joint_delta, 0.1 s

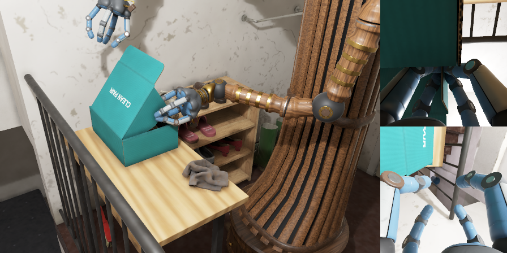R joints 79 100 -103 112 81 -46 73, 711 -473 381, 50 10 -86, 73 -59 36, 70, tips 0 -45 179, 45 0 179, 0 45 179, -45 0 179. L joints -40 6 -19 88 -78 -61 35, 635 -170 163, 99 3 -13, -12 73 -67, 1, tips 0 10 177, 11 -1 178, 0 -10 178, -12 1 178. Torso joints 485. Base. Camera 1120 840 777, -45 -73 -51, -85 52 1

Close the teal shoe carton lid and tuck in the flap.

R448526508512495451595501i499500500m500500500r500500500 L501501500497501504497499t501476482i468508476m495541464r535483472 T501 B500500500
